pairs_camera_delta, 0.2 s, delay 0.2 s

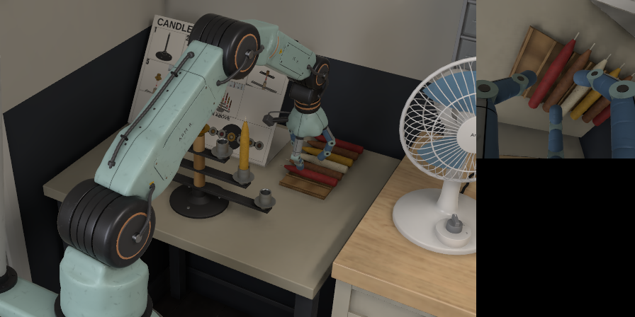R 165 -6 1781, 5 75 65, 49 -59 64, 51, tips 0 -34 147, 29 16 147, -29 17 146. Base. Camera 1039, 2 -83 -55

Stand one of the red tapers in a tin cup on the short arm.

position x=+0 y=+37 z=+24 rotation rx=+0.1 ry=+0.1 rz=-0.1 grip=-1 thumb thumb_x=+0 thumb_y=+0 thumb_z=+0 index index_x=+0 index_y=+0 index_z=+0 middle middle_x=+0 middle_y=+0 middle_z=+0 | base forward=+0 left=+0 turn_left=+0.0
